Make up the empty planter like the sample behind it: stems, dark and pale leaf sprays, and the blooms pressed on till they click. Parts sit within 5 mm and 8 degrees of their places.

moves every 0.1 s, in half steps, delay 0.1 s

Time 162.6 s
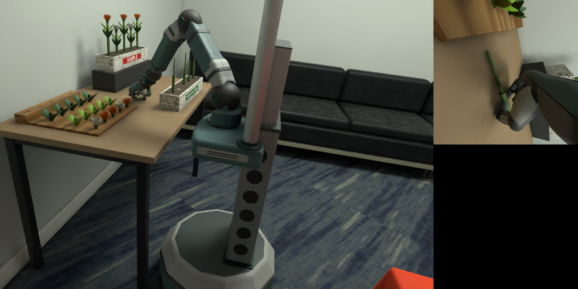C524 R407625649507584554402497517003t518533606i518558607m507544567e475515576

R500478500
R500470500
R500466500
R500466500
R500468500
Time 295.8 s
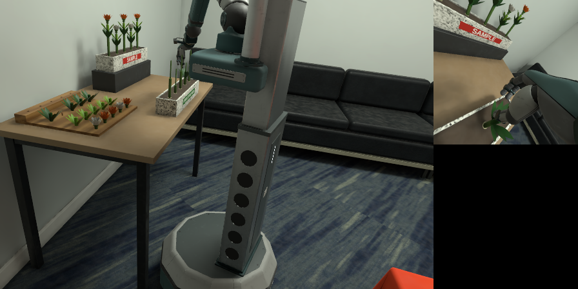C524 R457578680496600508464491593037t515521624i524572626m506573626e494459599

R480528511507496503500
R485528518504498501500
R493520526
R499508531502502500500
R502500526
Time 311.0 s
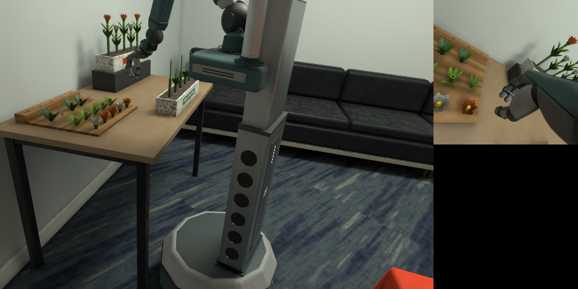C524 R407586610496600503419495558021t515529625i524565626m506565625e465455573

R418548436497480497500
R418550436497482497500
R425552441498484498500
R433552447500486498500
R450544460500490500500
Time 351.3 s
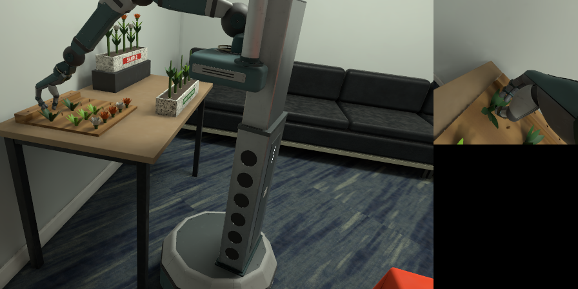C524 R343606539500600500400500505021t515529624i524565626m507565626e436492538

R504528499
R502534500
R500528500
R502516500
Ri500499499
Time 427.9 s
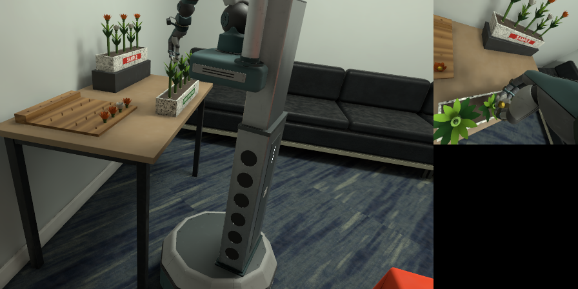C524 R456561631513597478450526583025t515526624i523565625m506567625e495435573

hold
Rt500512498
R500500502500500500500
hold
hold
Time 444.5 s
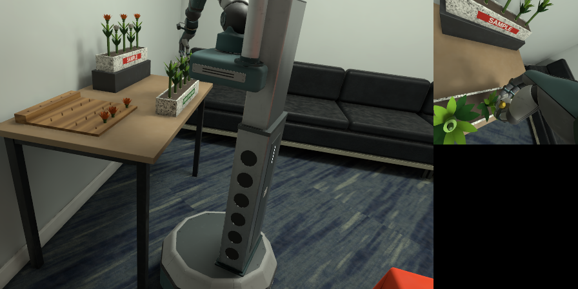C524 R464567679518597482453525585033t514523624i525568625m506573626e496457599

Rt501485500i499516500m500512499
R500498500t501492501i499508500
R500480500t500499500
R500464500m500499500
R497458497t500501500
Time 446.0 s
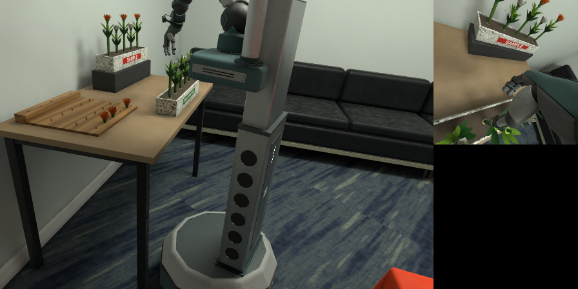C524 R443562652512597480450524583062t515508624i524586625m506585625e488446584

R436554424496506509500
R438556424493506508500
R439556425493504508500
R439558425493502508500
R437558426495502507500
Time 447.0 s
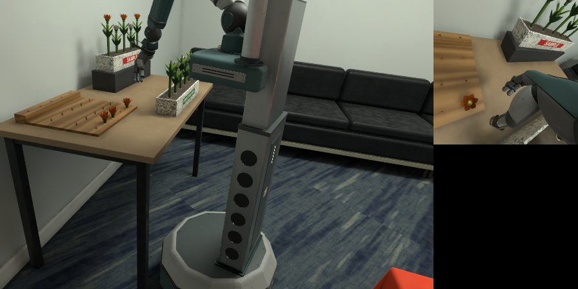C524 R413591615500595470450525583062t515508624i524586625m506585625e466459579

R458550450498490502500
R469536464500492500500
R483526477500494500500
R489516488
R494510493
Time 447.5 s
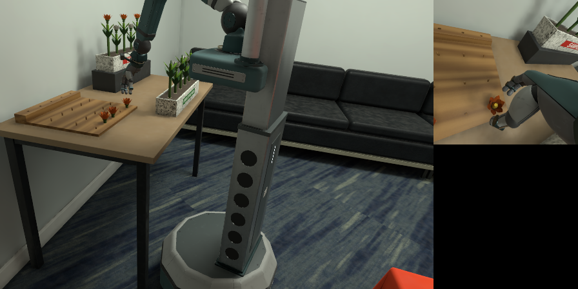C524 R403603604501595469443526578062t515508624i524586625m506585625e456468576

R497504497
hold
hold
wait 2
R500516500t500512500i500488500m500488500
R500532500
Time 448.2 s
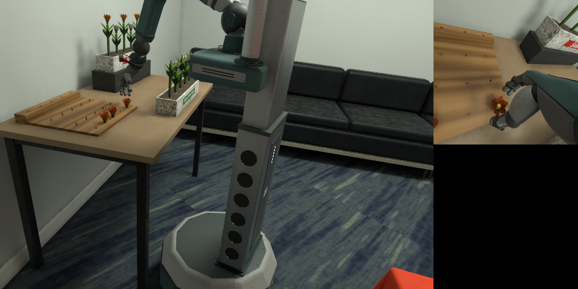C524 R403604603501595469443526578062t515508624i524586625m506585625e456469576

R500540500t500511500i500488500m500488500
R498534502t500501500i500499500m500499500
R500522500t500504499i500498499m500499499
Rt501510498i499495499m500495499
Rt500503500i500497500m500497500
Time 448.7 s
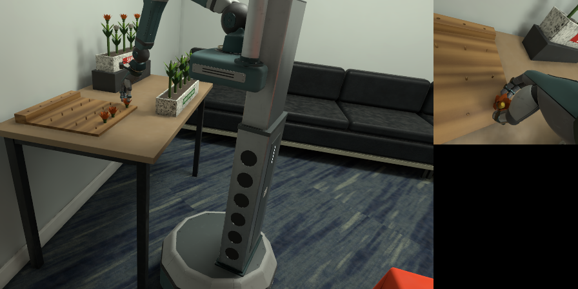C524 R402612603501595469443526578037t515521624i524573625m506573625e453476578

Rt500501500m500499500
Rt500505499i500499500m500498499
R500500500502498500500t500511498i499496499m500496499
R500500500503486495500t500510498
R498500498507476492500t500510498i500494499m500493499
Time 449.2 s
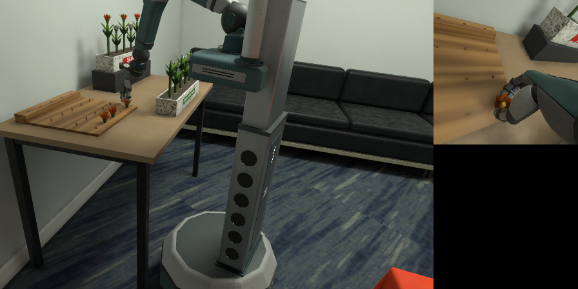C524 R402612603502595470442525577030t516526624i523570625m506572625e453476578

R498500498505482495500t500508498
Rt500506499i500496500
Rt500504499i500498500m500496499
Rt500503500i499500500m500498499
hold
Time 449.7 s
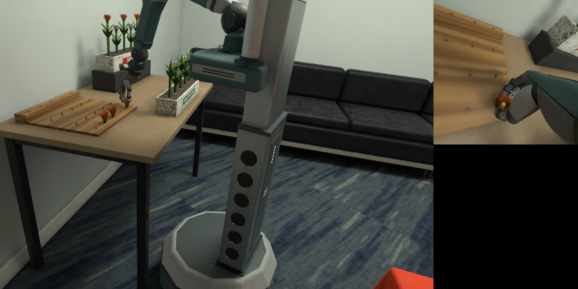C524 R402612603508596473435525572029t515526624i524568625m506570625e453476577

Rt500508499i499497500m500495499
R500494500t501511497i500496499m500494498
R502474500
R506450501t501511498i500494499m500492498
R519424502500502500500
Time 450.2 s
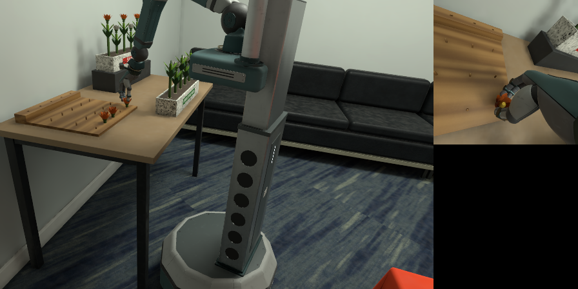C524 R403609603508596473435525572027t516527623i524568625m507570625e454471576

R534406505500504498500
R546400506500506498500t500511497m499493498
R554404504500508498500
R559406506500508500500
R559408507500510500500
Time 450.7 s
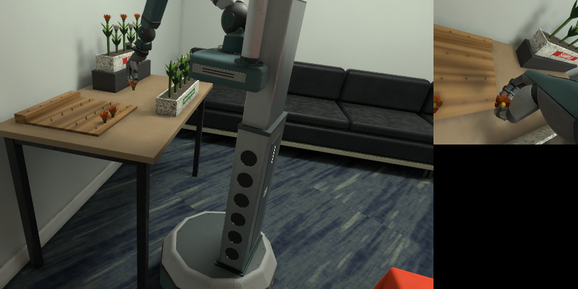C524 R413585604506596473439525575025t516527624i524567625m506569625e469450571

R561408507500510498500
R563410507500510498500
R567412508500512498500
R572414509500514498500
R578422509500514498500
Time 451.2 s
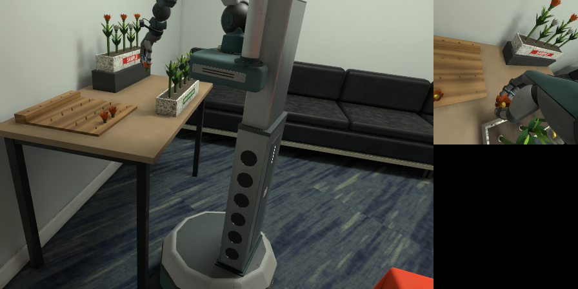C524 R429561606503596472446525581025t516528624i524567625m506568625e489432562

R582432511500516498500
R580450511500516498500
R574470510500516498500
R557488510500512498500
R539496508500508498500
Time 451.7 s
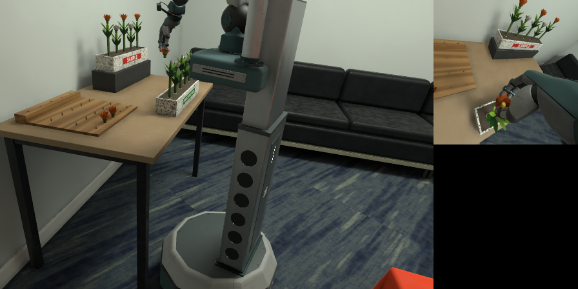C524 R447548608500596472457525587024t516528624i524567625m506568625e502426554

R524500507500506498500t500511498i499495499m500492498
R515502505
hold
hold
hold
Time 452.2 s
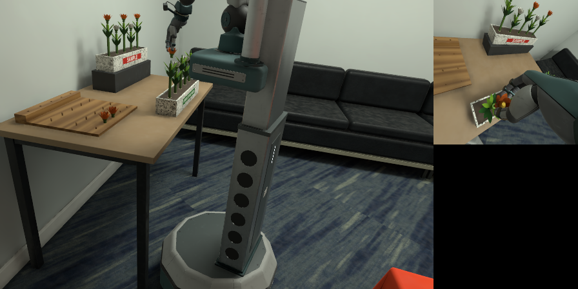C524 R453548609499596472461526589027t515526624i524567625m506569626e505425553

hold
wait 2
R498502498502496498500
R498504498502490498500
R496506499503486495500
R493508497505482495500
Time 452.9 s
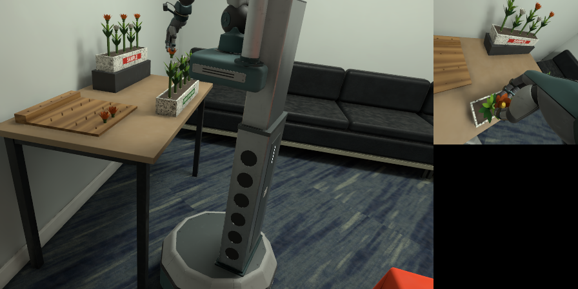C524 R453548609502596473458525587028t515525625i524567625m506569626e504425553

R493506497503484497500
R498506498502490498500
R500512500
R500518500500498500500
hold
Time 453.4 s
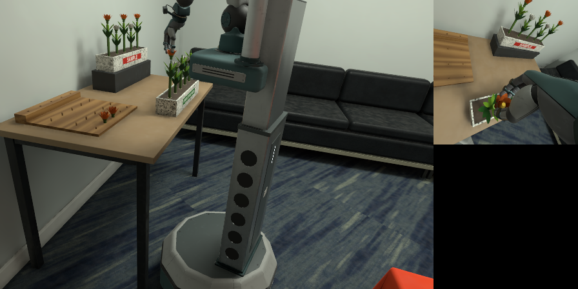C524 R452550608507597475450525583028t515525625i524567625m506569626e503426555

R500504500
hold
hold
hold
R500508500t502523493i499491498m500487495
R500516500t503534487i498485495m499481492
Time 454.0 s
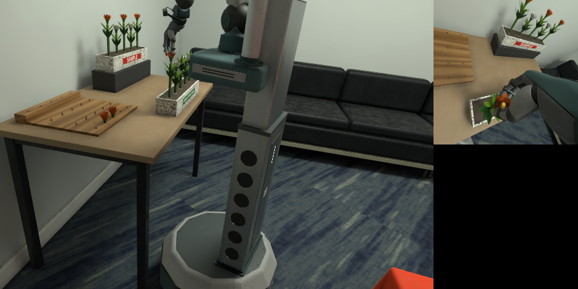C524 R452552609507597476450525583028t515526625i524567625m506569626e501426556

R500520500t503535486i498484495m499480491
R500522500t503535486i498484495m499480491
R502528498
R502532498t503535486i497483494m500482493
hold
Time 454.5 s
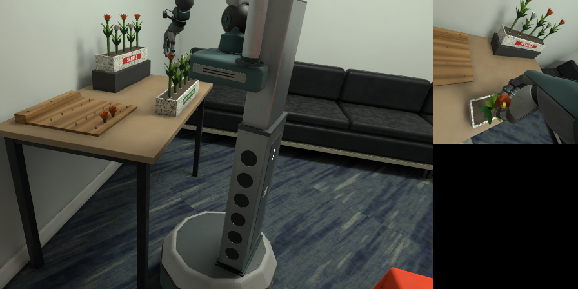C524 R452554609507597476450524583025t516526624i524565625m505568624e500427558

hold
R502530500
hold
hold
R502516498
R502502498
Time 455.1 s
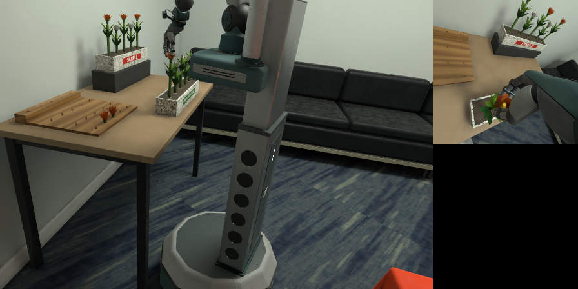C524 R452554609507597475450525583025t516525624i523564625m505567624e500427558

R502490500
R502482500
R502484498
hold
hold
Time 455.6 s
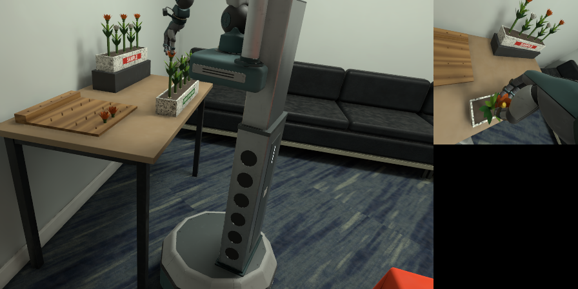C524 R452551608507597475450525583025t516526624i523565625m505568625e502426555

hold
hold
hold
R500508502t502525492i499488496m501486495
R500512502t500508498i500496499m500496499
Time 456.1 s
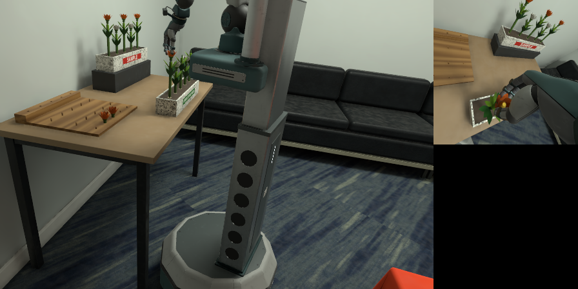C524 R452551608507597475450525583025t516526624i524565625m505568625e502426556

R500510500t500499500i500501500m500501500
Rt500497500i499503500m499503500
Rt500495500i499506500m500505500
Rt500482500i500520500m500518499
Rt500482500m501517499
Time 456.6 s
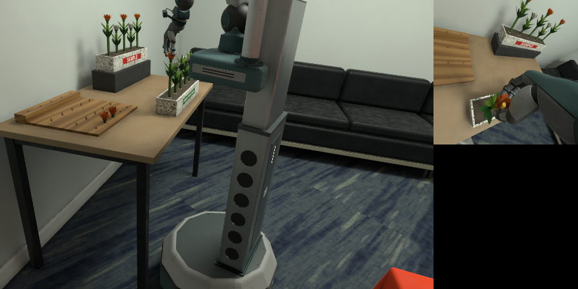C524 R452553608507597475450525583033t516523624i524569625m505572626e501427556

R500498500t500489500i500512500m501509500
R500480500i500502500m501501500
R500462500t500501500
R497458497
R492464492500496500500
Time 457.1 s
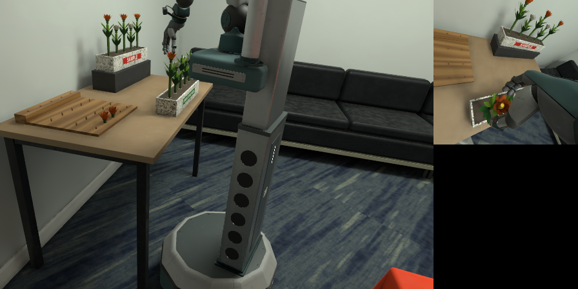C524 R452549608507597476450525583063t515508624i524585626m506586625e503425554

R476470477500490500500
R458474458500482500500
R440496440500474498500
R427522428500468498500
R424546427502466498500
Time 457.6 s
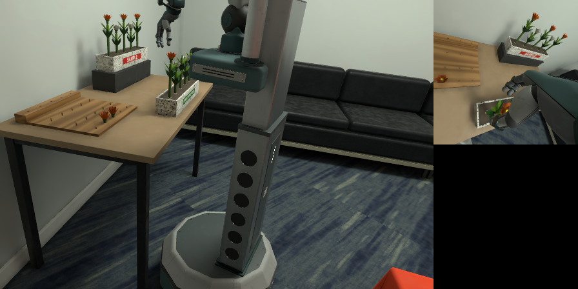C524 R443543599511597477438525574062t515508624i524585626m506586625e503424549

R424560427502466500500
R429568428502468500500
R431572429502470500500
R434576431502470500500
R434578431502470498500
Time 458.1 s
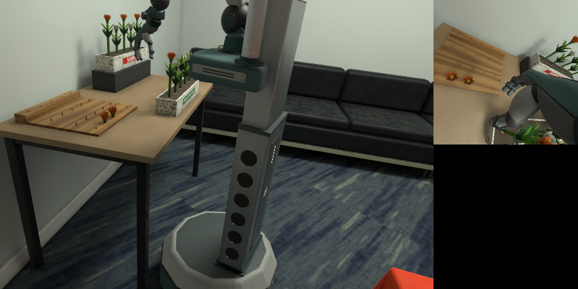C524 R425559581519597483419525553062t515508624i524585626m506586625e484431553

R436580432502472498500
R438580434502474500500
R439582436502474502500
R439582436502476502500
R441582435502476500500
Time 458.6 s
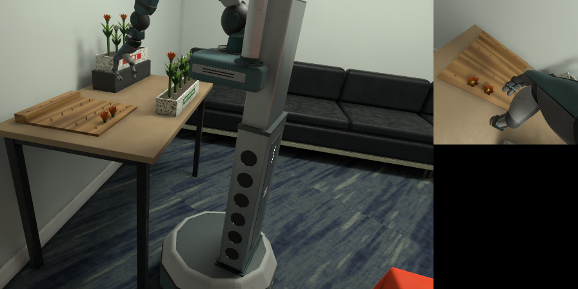C524 R410580565524597490409526532062t515508624i524585626m506586625e462446551

R441582437502478500500
R444580443500482502500
R452576447500486502500
R465562461500490502500
R478546474500494502500
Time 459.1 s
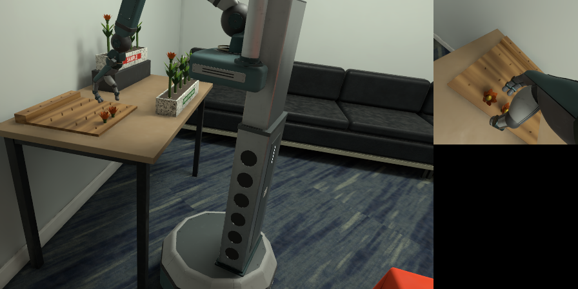C524 R396600551526597496405526516062t515508624i524585626m506586625e447463546

R489524488
R495508495500498500500
R500500498
hold
hold
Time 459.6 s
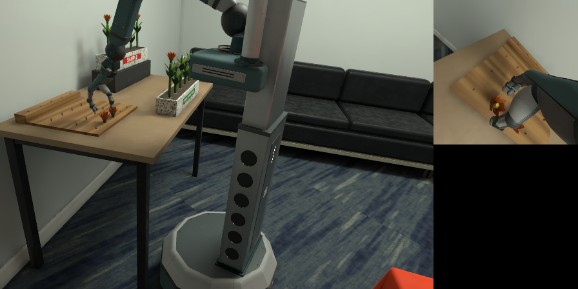C524 R394604549526597496404526514062t515508624i524585626m506586625e445466545

hold
R500516502t500506500i500495500m500495500
R502532502
R502538502500502500500m500495500
R500534500t500504500i500495500m500495500
R500520500t500504500i500495500m500495500
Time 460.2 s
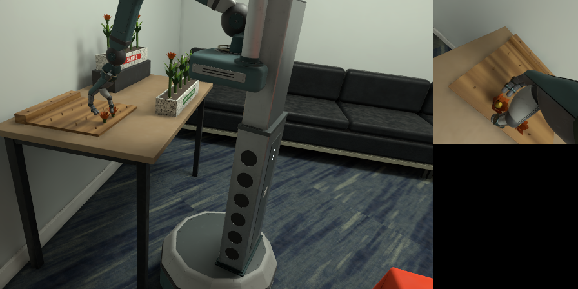C524 R394610549526597496405526515053t516513624i524581626m506581625e443470545

Rt500504500i500495500m500495500
Rt500504500i500494500m500495500
Rt499504500i500494500m500495500
Ri500494500m500495500
Rt500503500i500494500m500495500
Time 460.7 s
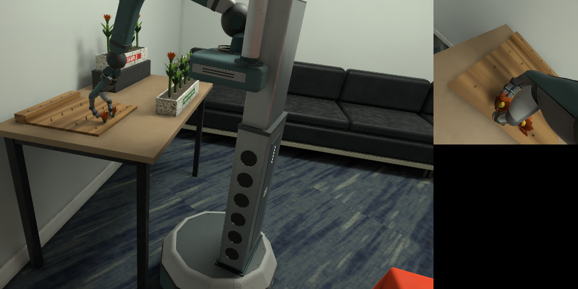C524 R394612549526597496405526515038t515519624i524571626m506573625e442473546

Rt500504500i500494500m501495500
Rt500504500i500494500m501495500
Rt500501500i500498500m500499500
Rt501506499i499497499m500498499
Rt501511498i499495498m499496498
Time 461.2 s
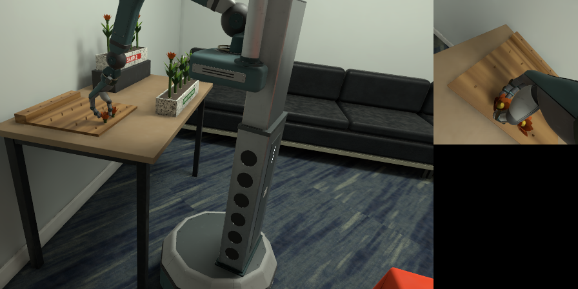C524 R394612549525597496405526515032t515520625i524566626m507568626e442473546

R500496500t501514497i499493498m500495498
R502476502
R506452509500502500500t501513497i499492498m500494498
R517434529500506500500t501512498
R530428551500512500500
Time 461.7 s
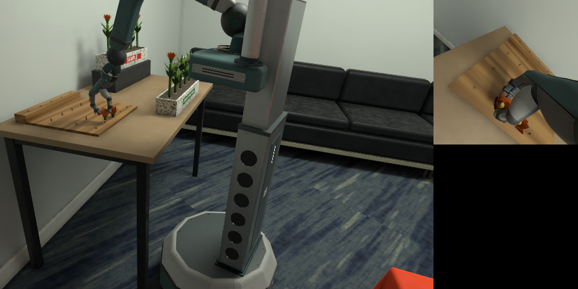C524 R395605550525597496405526516028t515524624i524566625m507567625e446465547

R541430567500518500500
R548436578500520500500
R551442583500522500500
R552446587500522498500
R553448591500524498500
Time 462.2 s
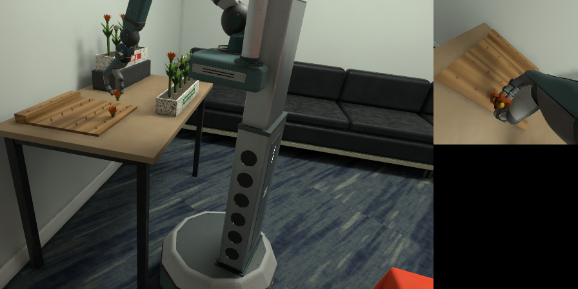C524 R405590566524597492408525530027t515524624i524565625m506566625e457453554

R555452592500524498500
R555454592500524500500
R557454592500524500500
R557454592500526500500t502512497i499492498m500494498
R557456592500526498500
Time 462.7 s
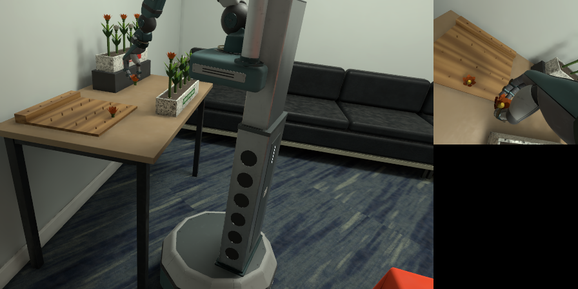C524 R418577589522597487417525549026t515524624i524565625m506566625e471443562

R557456592500524500500
R557454592500524500500
R559454589500524500500
R561452591500524500500
R561454589500522500500
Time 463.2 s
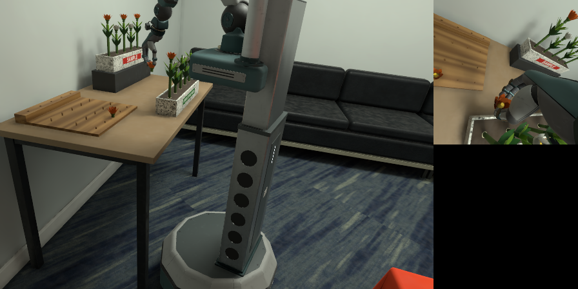C524 R433564614518597481432526569025t515525624i524564625m507565624e486436568

R561454589500522498500
R561456589500522500500
R563458591500522500500
R565462590500522500500
R563466589500520500500
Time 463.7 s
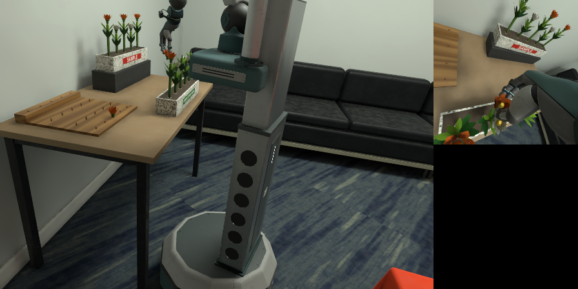C524 R448552637514597478448526581025t515525624i524564625m507565624e495435573

R556474580500518500500
R548484567500514500500
R535494550500510500500
R526500533502506500500
R514502519502504500500
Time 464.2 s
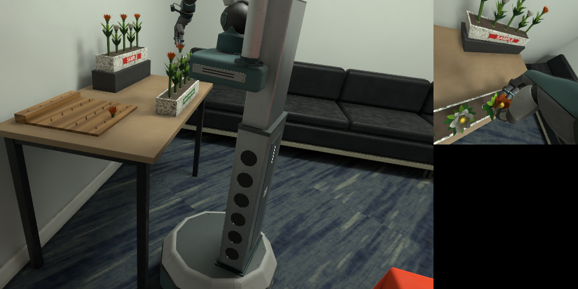C524 R459548654511596476460526588025t515525624i524564625m507565624e499437578

R509500512
hold
hold
hold
hold
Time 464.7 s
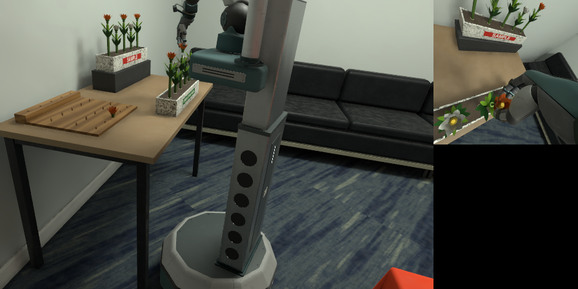C524 R461548656510597477461526588028t515523624i524565626m507566625e499437579

hold
hold
R498504500498504500500
R498508502496506501500
R498510502498506500500
R498508502498506502500
